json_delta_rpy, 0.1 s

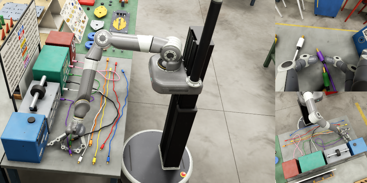R 626 332 9, 24 62 -75, 97 -21 13, 17, tips 0 -21 157, 30 125 157, 0 19 160, -30 122 160. Base. Camera 465 1417 1490, -13 -73 -67, -99 8 9

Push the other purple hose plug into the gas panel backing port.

{"arm": {"grip": 0.10}}
